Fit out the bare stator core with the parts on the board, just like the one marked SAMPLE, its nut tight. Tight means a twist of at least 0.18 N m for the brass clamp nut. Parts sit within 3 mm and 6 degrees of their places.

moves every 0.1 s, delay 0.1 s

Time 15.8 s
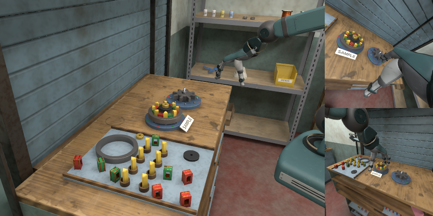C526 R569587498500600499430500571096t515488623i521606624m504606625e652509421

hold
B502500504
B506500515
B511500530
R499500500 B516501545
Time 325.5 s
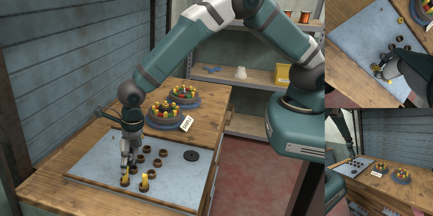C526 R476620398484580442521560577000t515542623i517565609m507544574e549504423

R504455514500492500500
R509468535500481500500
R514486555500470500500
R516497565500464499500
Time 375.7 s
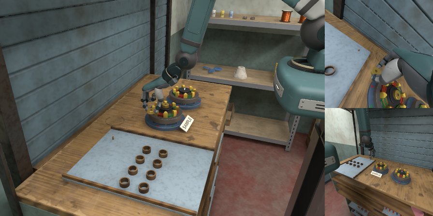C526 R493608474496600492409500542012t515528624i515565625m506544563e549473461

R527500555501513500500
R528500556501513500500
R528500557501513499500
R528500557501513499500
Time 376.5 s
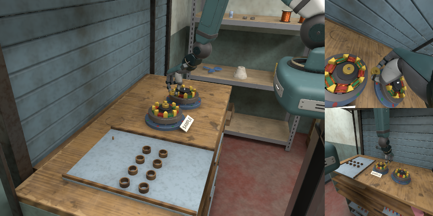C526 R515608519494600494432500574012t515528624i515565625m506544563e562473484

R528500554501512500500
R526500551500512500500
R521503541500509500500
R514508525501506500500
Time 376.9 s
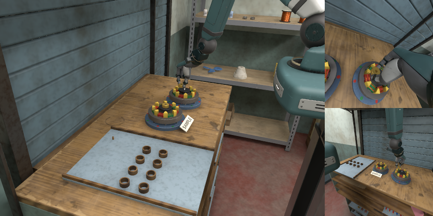C526 R525608541493600495447501585012t515528624i515565625m506544563e570475494

R508508512
hold
R502501501
hold
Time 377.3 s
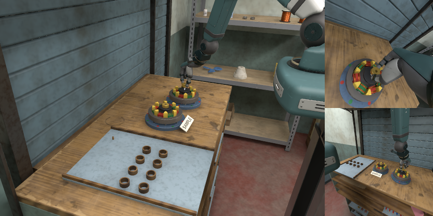C526 R529611548492600495451500587012t515528624i515565625m506544563e571478498

hold
hold
R500503500
R500506500
R500507500
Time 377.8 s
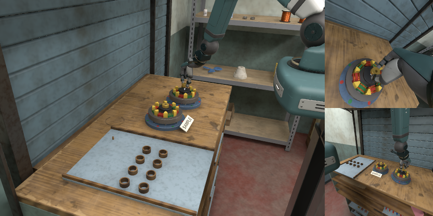C526 R529612548492600496451500587012t515528624i515565625m506544563e571479498

R500506500
R500505500
R500504500
hold
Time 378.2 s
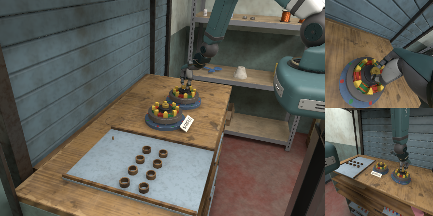C526 R529614548492600496451500587012t516528624i515565625m506544563e571481499

hold
R502501500498507505500
R503501500496515509500
R503501500495518513500
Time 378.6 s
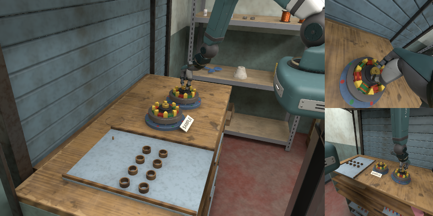C526 R529615548490599495454500589012t516528624i515565625m506544563e571481500

R504501500495519514500
R504502500496519515500
R504502500497518515500
R504502499498515515500
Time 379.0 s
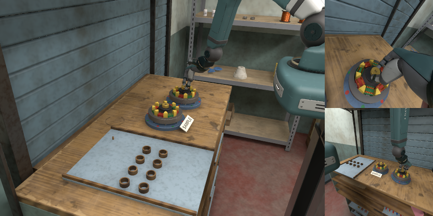C526 R529615548468595494480500598012t515528624i515565625m506544563e571483501

R503502499499513513500
R502501500499507508500
R501501500
hold
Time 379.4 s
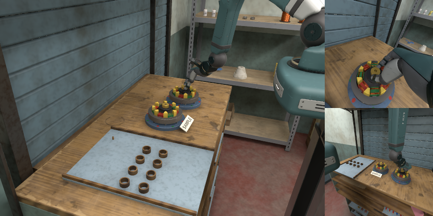C526 R530615548451587499498500600012t515528624i515565625m506544563e571485503

R501500500500500500500
Rt501508498i501492498
Rt500503499i500497499
Rt500499500i500501500
Rt500497500i500503500
Rt500495500i500505500
Rt500490500i500510500m500499505
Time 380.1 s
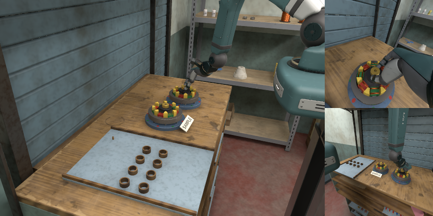C526 R530615548451587499499500600015t515526624i515567626m506544563e571485503

Rt500493500i500508500m500500506
Rt500496500i500505500m500500506
Ri500501500m500500506
Rm500500505
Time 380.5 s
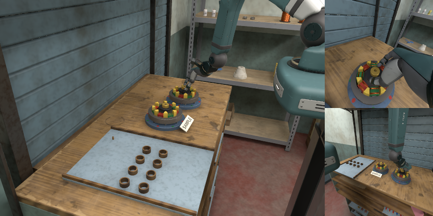C526 R530615548451587499499500600026t515518624i515576626m506544569e571485503

hold
Rm500500502
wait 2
R500492500
R500484500500499499500
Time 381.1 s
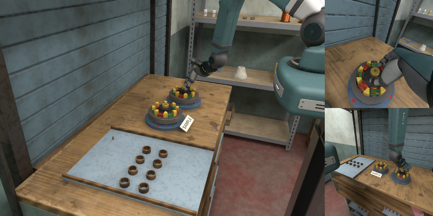C526 R530615548451587499499500600026t515518624i515576626m506544574e571485503

R500479499502494494500
R500478500504487487500
R500484499506477478500
R500492499507468472500
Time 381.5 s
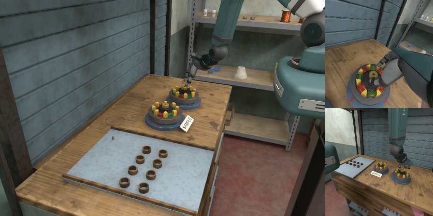C526 R531607548459591497489498599026t515518624i515576626m506544574e574477499

R500496499508463469500
R500496499507461470500
R500496500507460472500
R500496500506458473500
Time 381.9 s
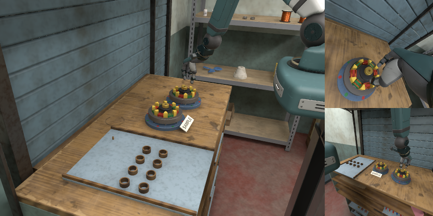C526 R533605547502600498441503581026t515518624i515576626m506544574e574473495

R500497500505457474500
R500497501504457476500
R499496502504456477500
R499496502503455479500
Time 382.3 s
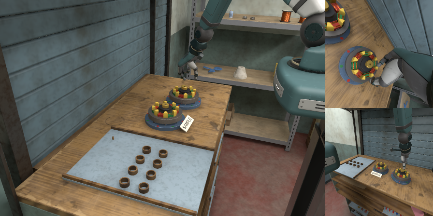C526 R534604548535592519409527533026t515518624i515576626m506544574e573473494

R499497501502455480500
R498498501501454481500
R497498502500454483500
R497497503499453484500
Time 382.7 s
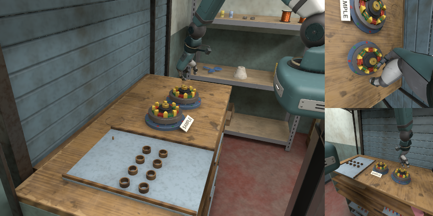C526 R534602550537579548420554474026t515518624i515576626m506544574e570474493

R497498502498453485500
R497499502497452487500
R496499502496452488500
R496498502495455490500
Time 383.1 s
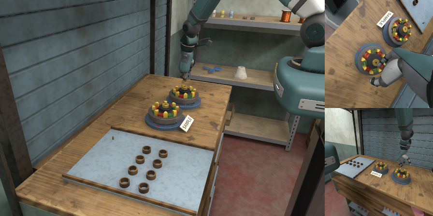C526 R531601552513575565468565431026t515518624i515576626m506544574e568476494

R497499501495464493500
R498500501496475496500
R499500501498487498500
R499500500499496499500
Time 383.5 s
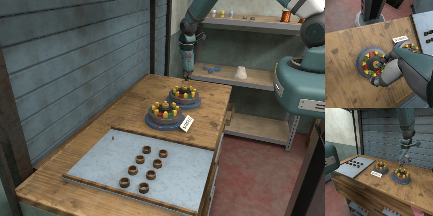C526 R529600552487579560516561422026t515518624i515576626m506544574e567478495

hold
R500500500
hold
Rt500497501i500504501m500500505
Rt500488502i502514502m499501521
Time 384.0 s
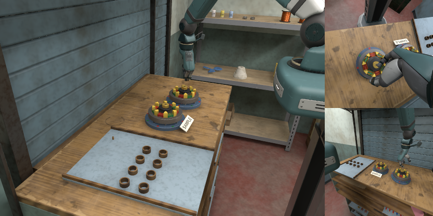C526 R529601552485580558519560423026t515518624i515576626m506544574e567479495

Rt500477501i504524500m498522542
Rt500474498i505524498m498555545
Rt500480497i504517497m499555531
Rm500542511
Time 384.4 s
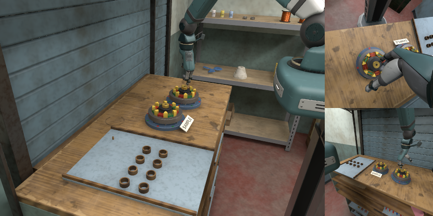C526 R528601552486580559519560423078t515495625i519601626m504575622e567479495

Rm500520500
hold
R500501500
R500506500
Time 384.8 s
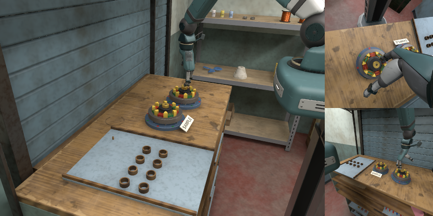C526 R528601552486580559519560423096t515488623i521604625m504606625e567479495

R499512500
R499515499
R500514500
R498508507
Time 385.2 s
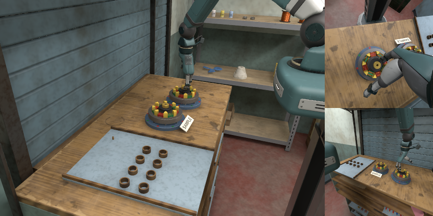C526 R528606552486580558519560422096t515487623i521604625m504606625e566481496

R497503513
R498500511
R500499505500503500500
R503500502501523501500
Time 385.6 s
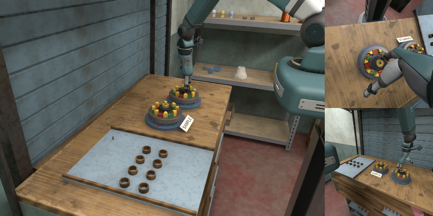C526 R528607555486580558519560422096t515487623i521607624m503609624e565485498

R507500501501544501500i500498501m501496501
R508500500501555500500m501495502
R508500498500557500500i499498501m501494502
R507500496501557500500
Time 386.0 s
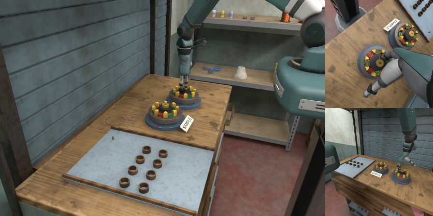C526 R531607554517580558478560423096t515487623i522607624m504610624e565486499

R507500495501558501500m500493501
R506501493501558500500i498497501m500492501
R504501492500558500500
R502500492500557500500
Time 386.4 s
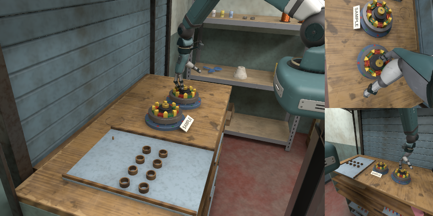C526 R535607550557580520425560473096t515487623i522606624m504608625e566487500

R501500491500558500500m500493502
R499500491500558500500i498497501m500493502
R497500491500558500500
R495500492500558500500
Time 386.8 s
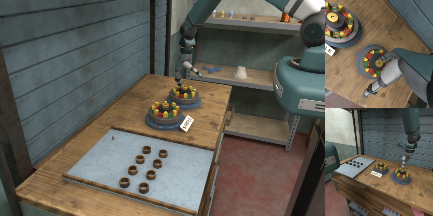C526 R534607544553580471430560538096t515487623i521606624m504606626e567486501

R494500493500557500500
R493499494499557500500
R492499496499557500500m501494500
R491500498499557500500
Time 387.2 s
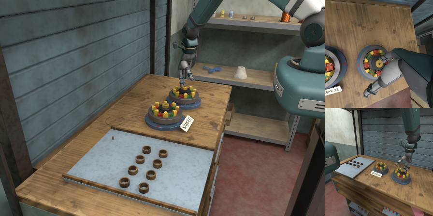C526 R529607541514580442481560578096t515487623i521605624m504606626e568485500

R491500500500557500500
R492500502500557500500
R492500503499558500500
R493499505499558500500
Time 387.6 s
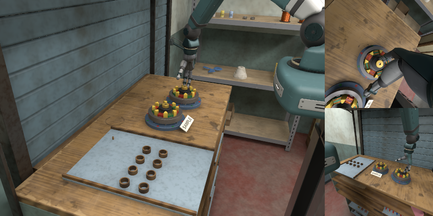C526 R524607543466580450544560566096t515487623i521605625m504607625e569483500

R494499506500558500500i499499500
R496500507500557500500
R497500508500557500500i499500500
R499500508500557500500m501491502
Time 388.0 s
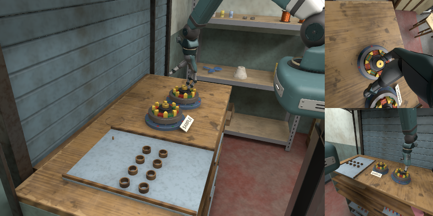C526 R522607548440580492579560511096t515487623i521604625m504608625e568482498

R500500508500554500500
R499500505500535500500i499500500
Rm501490502
hold
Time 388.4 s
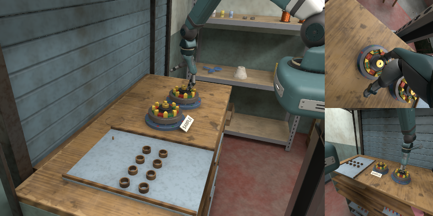C526 R523607552447580527571560463096t515487623i521606624m504608625e567483498

hold
Rm501490502
R500499500
R507500496m500489502
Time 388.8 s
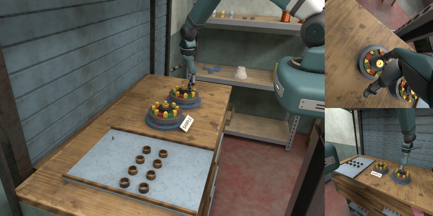C526 R523607552447580527571559463096t515487623i521606624m504607625e566483498

R509500495501488501500
R505500496501466501500
R500500497500450500500i501500500m500501500
R499500498500444500500m500507499
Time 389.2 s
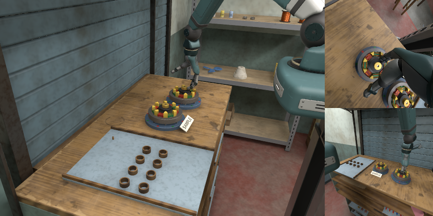C526 R525607549440580510579560488096t515487623i520605624m504597627e568481498

R499500498500443500500i501501500m500509498
R500500497500443500500
R501500497500443500500
R501500497500443500500
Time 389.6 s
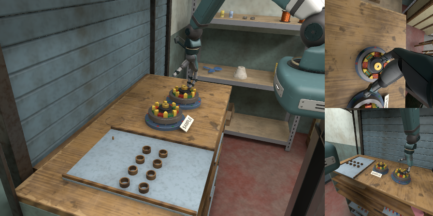C526 R525607546453580462562560551096t515487623i521605624m504606625e570483500

R501499498500444500500
R502500497500444500500
R502500498500443500500
R502500499500443500500
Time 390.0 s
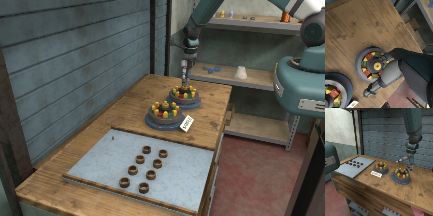C526 R528607544497580440504560580096t515487623i521606624m504606625e569485501

R503500499500443500500
R503500500500444500500
R503500501500444500500
R502500501500443500500
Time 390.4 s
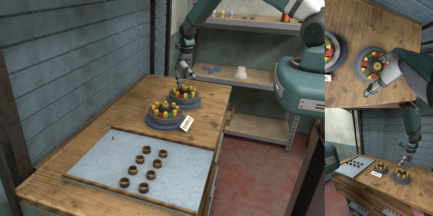C526 R531607545543580458443560556096t515487623i521606624m504606625e567488502

R502500501500443500500
R502499502500444500500
R502499502500444500500
R501500502500443500500
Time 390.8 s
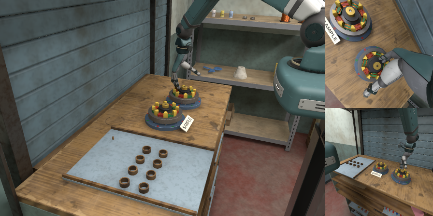C526 R532607548560580503420560496096t515487623i521606624m504606625e565488500

R500500503500443500500
R499500503500443500500
R500500502500444500500
R499500502500444500500
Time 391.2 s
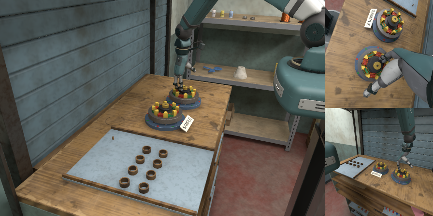C526 R531607550537580547450560438096t515487623i521606624m504606625e564486498

R498500502500444500500
R498500502500443500500
R498500501500456500500
R499499501500478500500
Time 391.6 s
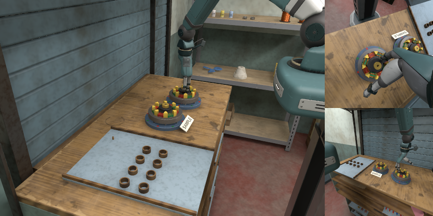C526 R529607552491580560511561421096t515487623i521606624m504606625e565483497

R499500504
R497500511
R497500513
hold
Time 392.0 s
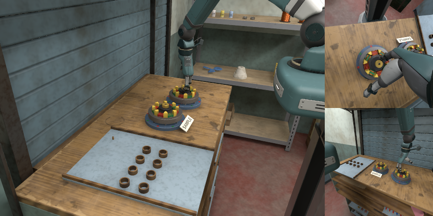C526 R528607554485580558519560423096t515487623i522607624m504608625e565484498

R501500503500513500500
R505501502501535500500i499497501m500496501
R508501500501551501500m500495502
R509500498501556501500i498496501
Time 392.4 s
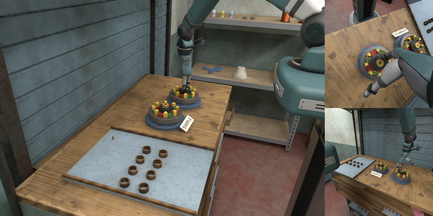C526 R530607555505580560494560420096t515487623i522608623m504609624e565485499

R508500496500557500500m501494502
R507500495500558500500
R505500494500558500500i498497501m500493501
R504500493501558500500m500492501
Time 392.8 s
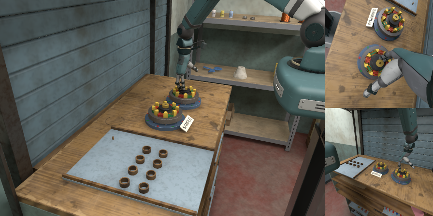C526 R535607551548580537437560451096t515487623i522607624m505609625e566487500

R503500492501558500500
R501500491501558500500i498496501
R500500491500558500500m500493502
R498500491500558500500m500493502
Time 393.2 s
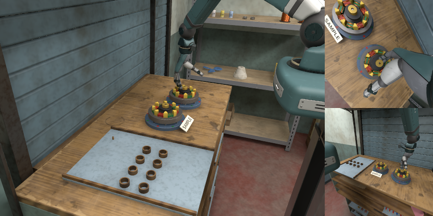C526 R535607546559580490421560514096t515487623i521606624m504607625e567487500

R496500492500558500500
R494500493500558500500i498496501m500493501
R493500494500558500500i499495501
R492500495500558500500i499494501
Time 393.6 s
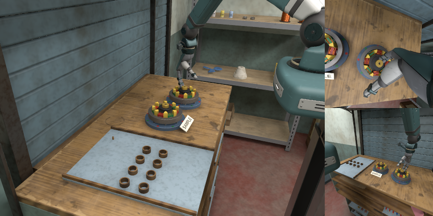C526 R532607542532580449458560568096t515487623i521605624m504606626e568485501

R492500497499558500500i499493502
R492500499499558499500i499492502
R492500500499558500500i499491502
R492500502500557500500i499490502
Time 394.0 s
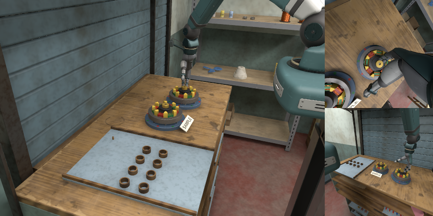C526 R526607542483580442522560577096t515487623i521603625m504606626e569484500

R493500503500558500500i499490502m500494500
R494499504499558500500i499489503
R495500505499557499500i498488503
R496500506499558500500i498489502
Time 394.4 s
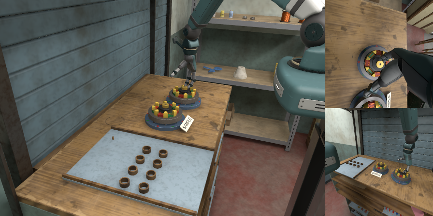C526 R522607546446580474572560535096t515487623i522601625m505607625e568482499

R498500506500558500500
R499500506500557500500
R498500505500545500500m499492502
R496499502500524500500i497490502m498492502
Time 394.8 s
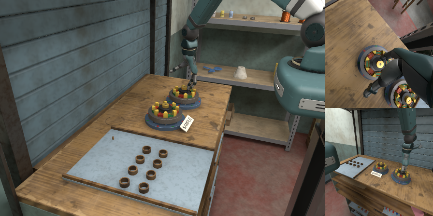C526 R523607551443580521575560472096t515487623i522600626m505607625e567483498

R495499501
Ri496490502
Rm499492501
R498500499m499492501
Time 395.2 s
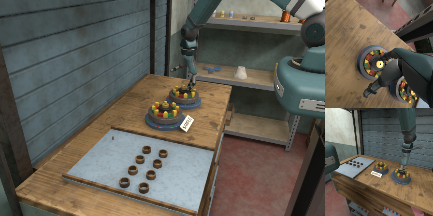C526 R523607552447580527571560463096t515487623i522601625m504607625e567483498

R505500495
R507500494501489501500
R503500495500466500500
R499500497500450500500m501505499
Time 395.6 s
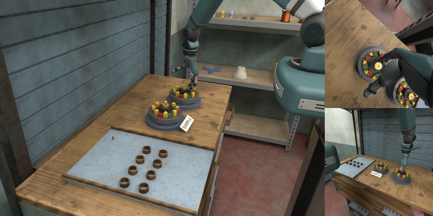C526 R525607550443580520575560474094t515487623i519594627m503599626e568481498

R498500498500445500500i499498500m501507499
R499500497500444500500i500499500
R499500497500444500500
R499500497500443500500i501499500
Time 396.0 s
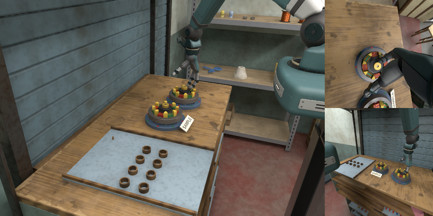C526 R525607547447580472571560536096t515487623i518594627m504605625e569482499

R501500497500443500500i501500500
R502500498500443500500i502501500
R502500498500444500500i502500500
R502500498500444500500i502504499
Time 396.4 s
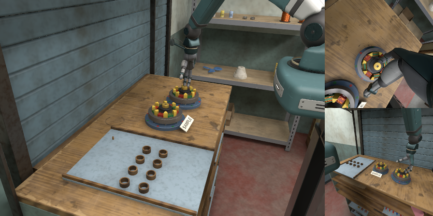C526 R527607545485580441521560577096t515487623i520595627m504606625e569485501

R502500499500443500500i501509498
R503500499500443500500i501510498
R503500500500444500500i500507498
R503499501500444500500i500503499
